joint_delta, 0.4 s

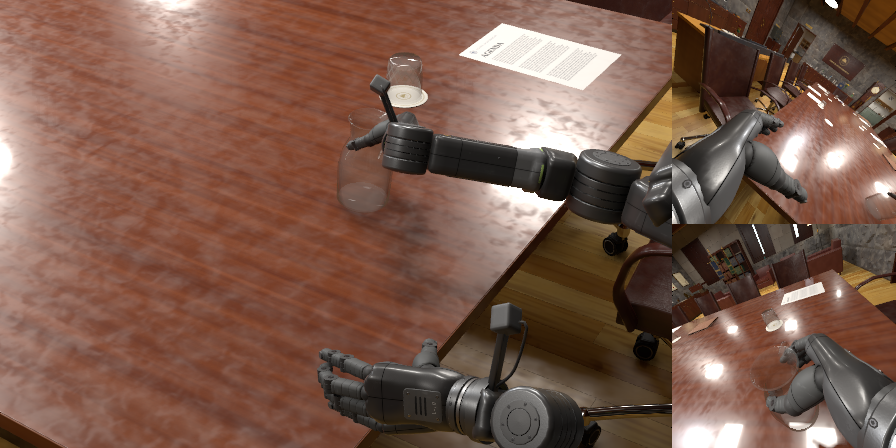R joints 109 18 -73 53 13 -93 148, 838 -296 137, 83 -18 -54, -21 -98 0, 56, tips 15 9 125, 20 78 125, 4 82 125, -13 86 122, -28 76 109. L joints 48 65 25 144 64 -86 114, 476 291 253, 67 -66 -34, -70 -71 -1, 96, tips 15 12 123, 21 -106 124, 4 -106 125, -13 -107 122, -28 -104 102. Torso joints 74. Camera 27 1095 1050, 44 -70 -56, -84 -54 1

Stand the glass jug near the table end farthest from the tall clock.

R526471502572519447485484t502529495i500484497m501488498r500497500l500500500 L499499501501500499499500
